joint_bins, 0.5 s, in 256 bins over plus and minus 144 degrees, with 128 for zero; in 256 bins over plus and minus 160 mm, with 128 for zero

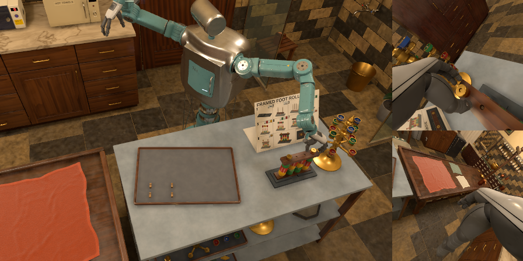R joints 122 58 -54 93 84 -115 31, 445 -363 1315, 0 0 -100, 100 0 0, 96, tips 15 -12 123, 21 106 124, 4 106 125. L joints 57 120 -75 90 73 -79 110, 140 764 994, 1 0 -100, 64 -76 0, 51, tips 16 -14 125, 24 -80 126, 6 -80 125. Torso joints 291. Base. Camera 1384 906 2281, -54 -39 -75, -64 76 7

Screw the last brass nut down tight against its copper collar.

128 128 128 128 128 128 128 255 128 128 128 128 128 128 128 128 128 128 130 132 129 129 125 126 135 128 128 128 128 128 128 128 128 128 128 128 128 128
